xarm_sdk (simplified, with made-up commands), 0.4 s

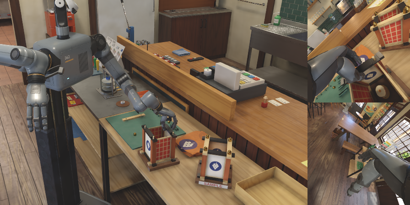R 417 -503 554, 0 0 -100, 64 -77 0, 96, tips 17 -13 122, 29 106 123, 6 107 125, -18 107 121. L 577 218 203, 4 1 -100, -64 -77 -4, 32, tips 17 -22 124, 26 -70 125, 6 -71 125, -13 -42 62. Base. Camera 1273 -1203 1149, -44 78 -45, 87 50 2
right.set_servo_cartesian([416.7, -503.0, 554.4, 179.8, 0.2, 39.6])
right.set_gripper_position(850)
right.move_thumb(16.9, -12.7, 121.9)
right.move_index(29.1, 106.0, 123.5)
right.move_middle(5.6, 107.0, 124.6)
right.move_ring(-18.0, 106.8, 121.1)
left.set_servo_cartesian([577.3, 217.6, 203.2, -178.0, -1.5, -39.5])
left.set_gripper_position(281)
left.move_thumb(16.5, -22.5, 124.0)
left.move_index(25.7, -70.4, 124.8)
left.move_middle(5.6, -71.1, 125.2)
left.move_ring(-13.4, -41.8, 61.6)
base.move(0.0, 0.0, 0.0)

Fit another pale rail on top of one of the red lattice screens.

right.set_servo_cartesian([416.7, -502.9, 554.4, 179.8, 0.2, 39.6])
left.set_servo_cartesian([574.7, 221.3, 236.5, -178.0, -1.4, -40.1])
left.set_gripper_position(278)
left.move_thumb(16.5, -23.4, 124.0)
left.move_index(25.3, -70.8, 124.8)
left.move_middle(5.6, -71.2, 125.2)
left.move_ring(-13.2, -39.9, 66.7)
